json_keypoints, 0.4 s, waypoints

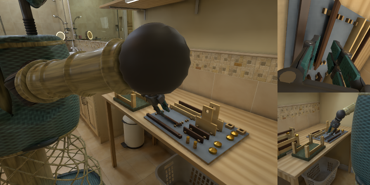R 634 -158 78, 48 14 -86, 83 23 50, 28. Base. Camera 284 -859 491, 27 89 -36, 95 -30 -3
{"arm": {"points": [576.1, -174.7, 181.5, 614.3, -163.6, 65.7, 654.1, -152.4, 89.8]}, "base": [0.0, 0.0, 0.000]}

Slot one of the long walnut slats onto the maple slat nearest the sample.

{"arm": {"points": [594.2, -168.1, 141.4, 639.4, -156.5, 29.1, 671.2, -147.5, 49.6]}, "base": [0.1, 0.0, 0.000]}
